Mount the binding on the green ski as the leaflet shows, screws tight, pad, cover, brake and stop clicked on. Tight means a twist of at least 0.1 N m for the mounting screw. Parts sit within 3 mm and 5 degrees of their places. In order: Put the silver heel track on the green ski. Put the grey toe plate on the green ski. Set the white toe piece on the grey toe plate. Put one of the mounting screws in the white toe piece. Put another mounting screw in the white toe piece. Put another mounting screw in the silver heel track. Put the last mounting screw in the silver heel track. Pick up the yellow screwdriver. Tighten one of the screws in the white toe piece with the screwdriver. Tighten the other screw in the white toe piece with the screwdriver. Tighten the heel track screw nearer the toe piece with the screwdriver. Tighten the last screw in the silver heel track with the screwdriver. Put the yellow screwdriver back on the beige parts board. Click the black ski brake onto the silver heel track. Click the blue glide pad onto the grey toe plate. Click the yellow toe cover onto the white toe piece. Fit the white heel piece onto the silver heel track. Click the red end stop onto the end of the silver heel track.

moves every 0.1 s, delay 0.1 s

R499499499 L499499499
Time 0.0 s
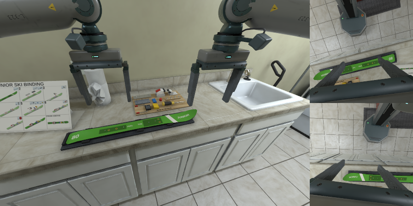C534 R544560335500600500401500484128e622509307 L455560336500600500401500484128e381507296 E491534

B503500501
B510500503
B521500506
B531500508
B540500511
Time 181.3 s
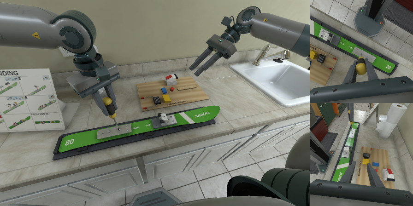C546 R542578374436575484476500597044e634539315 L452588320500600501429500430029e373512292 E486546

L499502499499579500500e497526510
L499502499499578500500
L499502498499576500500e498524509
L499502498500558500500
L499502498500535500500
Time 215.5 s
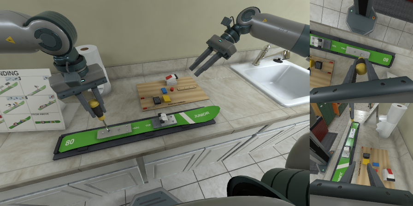C546 R542578374436575484476500597044e634539316 L442588317499600501415500447029e364515285 E486546

L499502499500577500500e496523507
L499502499500577500500
L499502499499570500500e496520506
L499502499500549500500
hold
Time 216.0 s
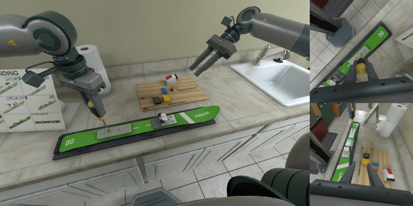C546 R542578374436575484476500597044e634539316 L442588317500600501407499537029e362523288 E486546

L499502499500510499500
hold
hold
hold
L499499499500502500500
L499497499500498500500
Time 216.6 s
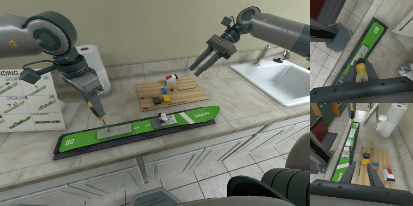C546 R542578374436575484476500597044e634539316 L442588317500600501418500557029e362525289 E486546

L499495499500478499500
L498494499500454499500e501488495
L498495499501435499500e502482493
L498497498500427500500e502480493
L499498498500425500500
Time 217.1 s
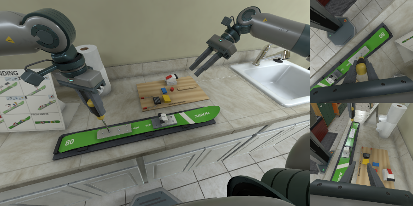C546 R542578374436575484476500597044e634539315 L442586317500600500403500522029e362521287 E486546

L499499499500424500500e504481494
L499499499500423500500
L499499498500422500500e504479492
L499499498501421499500
L499499498501420500500e506477491
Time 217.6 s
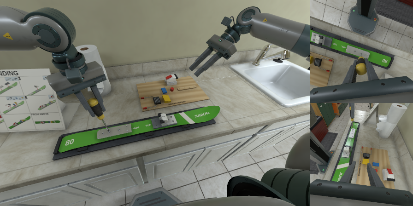C546 R542578374436575484476500597044e634539315 L442586317499600500434500425029e364513284 E486546

L499499498501420500500
L499499498500420500500e509475492
L500499498500420500500
L500499499500420500500e510475492
L500499498501420500500
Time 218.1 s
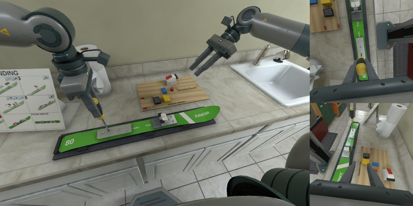C546 R542578374436575484476500597044e634539315 L442586317499600500528500404029e367503281 E486546

L499499498501420500500e513474490
L499499498501420500500
L499499498500420500500e516472489
L500499499500420500500
L500499499500420500500
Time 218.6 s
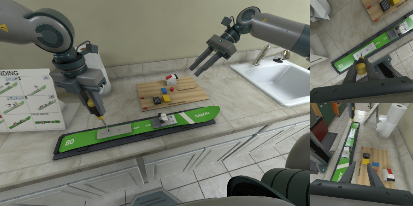C546 R542578374436575484476500597044e634539315 L442587317500600500599500483029e372493276 E486546

L500501499501420500500e524470490
L499505499501422500500
L499506498500456500500e508494501
L499504499500504500500e490517509
L499502499500548500500e478532515
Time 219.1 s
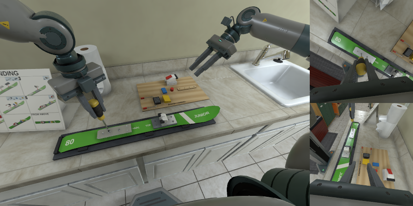C546 R542578374436575484476500597044e634539316 L442588317500600500559500581029e380482272 E486546

L498502499499570499500
L498502499499578499500
L498502499500580499500e480533513
L498502498500581499500
L498502499500582499500
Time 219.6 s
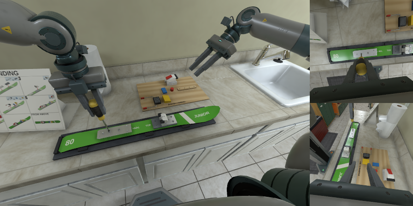C546 R542578374436575484476500597044e634539316 L442588317499600499598501517029e372494277 E486546

L498502499500582500500e487530512
L498502499500582500500
L499502499500581500500e490527510
L499502499500581500500
L499502500500581500500e491527510
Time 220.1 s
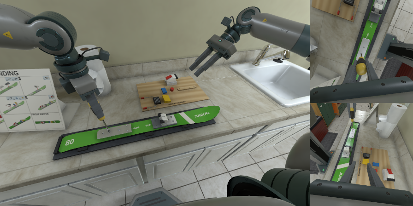C546 R542578374436575484476500597044e634539316 L442588317499600500558501419029e367504281 E486546

L498502500500581499500
L498502500499580499500e492525508
L499502500500579499500
L499502499500578500500
L500502499500578500500e495524508
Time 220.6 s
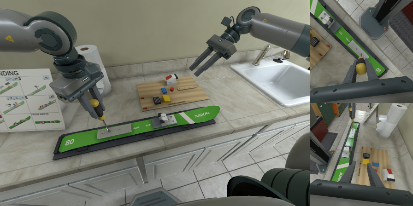C546 R542578374436575484476500597044e634539316 L442588317499600500453500412029e364513285 E486546

L499502499500578500500
L499502499500578500500e496522507
L499502499500577499500
L499502499500577499500e497521506
L499502499500568500500
